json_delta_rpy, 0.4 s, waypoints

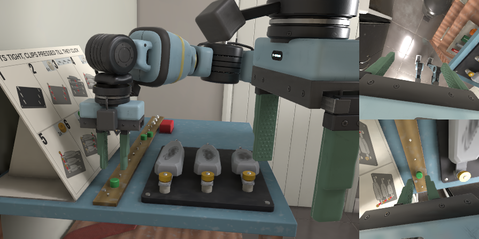R 669 -131 59, 0 0 -100, -97 24 0, 28. L 492 207 182, 0 0 -100, 0 -100 0, 110. Base. Camera 640 464 303, -16 -95 -25, -99 15 3

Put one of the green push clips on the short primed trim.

{"right": {"position": {"x": 0.3, "y": -0.4, "z": -32.1}, "rotation": {"roll": 0.0, "pitch": -0.1, "yaw": -0.1}}, "left": {"position": {"x": 0.3, "y": -0.1, "z": -0.2}}}
